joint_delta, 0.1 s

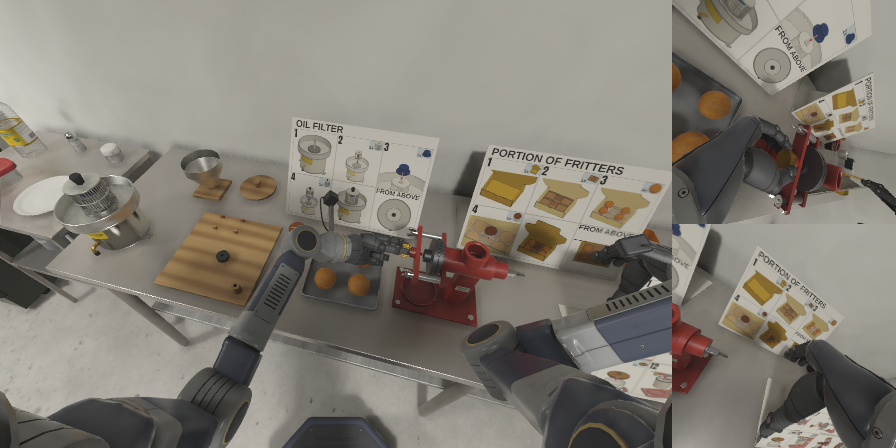R joints 22 36 39 116 -1 -114 -37, 358 -477 1071, 0 0 -100, 91 -42 0, 96, tips 15 -12 123, 21 106 124, 4 106 125, -13 107 122, -28 104 102. L joints -14 23 -10 75 60 -61 62, 483 -152 991, -26 -97 -1, -69 18 70, 20, tips 16 -30 123, 24 -64 124, 6 -66 125, -10 -41 58, -21 -40 53. Torso joints 670. Base. Head 0 50. Camera 110 -1 1526, 64 0 -77, 0 -100 0

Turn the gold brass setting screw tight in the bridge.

R500499500500500501500500t500500500 L491456513491616610238485t502471488i498513495m500515494r500500499l500499499 B500500500
